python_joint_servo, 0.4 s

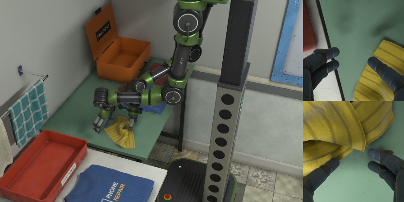R joints -53 11 67 24 -55 119, 362 169 22, 14 -13 -98, 19 -97 15, 45, tips 0 -32 145, 12 30 146, -12 30 146. L joints 17 1 87 28 -97 53, 478 299 64, 22 15 -96, -29 -93 -21, 45, tips 0 32 145, 12 -31 147, -12 -31 147. Torso joints 779. Base. Camera -278 1647 1401, 27 -75 -60, -94 -34 1
right.servo_j([-0.923, 0.197, 1.164, 0.417, -0.955, 2.082])
right.gripper.move(0.045)
right.move_thumb(0.000, -0.032, 0.145)
right.move_index(0.012, 0.030, 0.146)
right.move_middle(-0.012, 0.030, 0.146)
left.servo_j([0.292, 0.014, 1.515, 0.482, -1.686, 0.920])
left.gripper.move(0.045)
left.move_thumb(0.000, 0.032, 0.145)
left.move_index(0.012, -0.031, 0.147)
left.move_middle(-0.012, -0.031, 0.147)
torso.move(0.779)
base.move(0.000, 0.000, 0.000)

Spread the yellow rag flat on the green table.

right.servo_j([-0.926, 0.201, 1.152, 0.410, -0.952, 2.085])
right.gripper.move(0.050)
right.move_thumb(0.000, -0.037, 0.146)
right.move_index(0.012, 0.029, 0.146)
left.servo_j([0.259, 0.049, 1.428, 0.472, -1.621, 0.907])
